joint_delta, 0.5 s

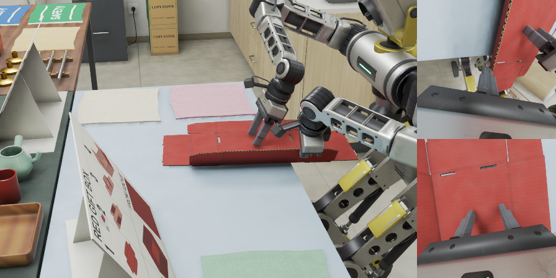R joints 113 14 -111 115 -101 72 -76, 410 -9 18, 42 -1 -91, -2 -100 0, 55. L joints 94 71 -87 126 -64 73 -136, 328 170 58, -8 -49 -87, -14 -86 50, 0. Torso joints 230. Base. Camera 753 1302 739, -14 -87 -48, -99 16 -1

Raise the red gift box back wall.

R496497497498501499498501 L503484505503500495520500
